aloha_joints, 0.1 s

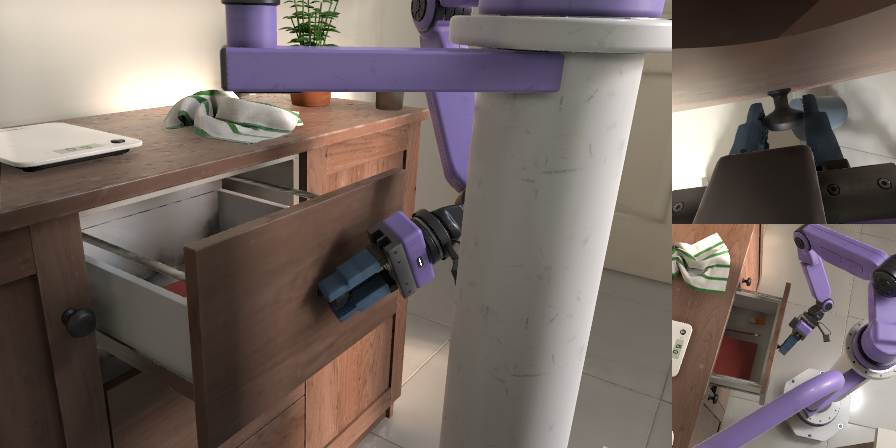R joints 37 -48 110 105 105 66 -144, 196 131 658, -20 86 -47, 37 -38 -85, 34. Camera -417 238 980, 93 -16 -34, -16 -99 2
[0.642, -0.832, 1.919, 1.824, 1.836, 1.154, -2.514, 0.36]

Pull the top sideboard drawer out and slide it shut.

[0.529, -0.831, 1.879, 1.761, 1.889, 1.188, -2.396, 0.00]
